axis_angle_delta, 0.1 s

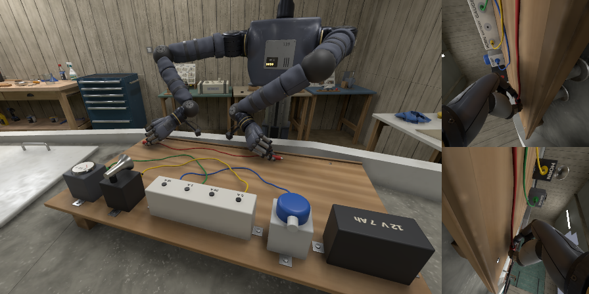R 499 -450 16, 15 -83 -53, 98 18 0, 2, tips 15 34 124, 18 58 126, 6 43 68, -9 40 60, -21 40 54. L 451 49 15, -2 85 -53, -100 -2 0, 2, tips 15 -33 125, 16 -57 126, 6 -43 68, -10 -40 61, -21 -40 55. Camera 1082 104 374, -82 -33 -46, -36 93 -2

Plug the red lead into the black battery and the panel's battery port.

right position: 1.7 2.7 2.3; rotation: -0.03 0.41 0.91 2.7; gripper: 0.0; thumb: 0.2 1.3 -0.4; index: 0.1 -1.5 -0.5; middle: 0.0 0.0 -0.2; ring: 0.0 0.1 -0.3; little: 0.0 0.0 -0.2
left position: 2.0 1.4 2.3; rotation: -0.09 0.21 -0.97 3.1; gripper: 0.0; thumb: 0.2 -0.9 -0.3; index: 0.2 1.0 -0.3; middle: 0.0 0.0 -0.3; ring: 0.0 0.0 -0.1; little: 0.0 0.0 -0.2
